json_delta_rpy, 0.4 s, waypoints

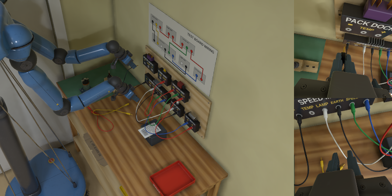R 635 -232 151, 58 0 -82, 0 -100 1, 22. L 705 -88 282, 57 0 -82, 0 -100 0, 10. Base. Camera -59 -1437 1437, 40 62 -68, 84 -54 0

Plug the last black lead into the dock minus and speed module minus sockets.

{"right": {"position": {"x": -0.2, "y": 0.4, "z": -0.2}, "rotation": {"roll": -0.1, "pitch": 0.0, "yaw": -0.1}}, "left": {"position": {"x": 32.7, "y": 0.0, "z": 1.1}, "rotation": {"roll": -0.3, "pitch": -0.2, "yaw": 0.0}, "grip": 0.01}, "base": {"forward": -0.1, "left": 0.0, "turn_left": 0.0}}
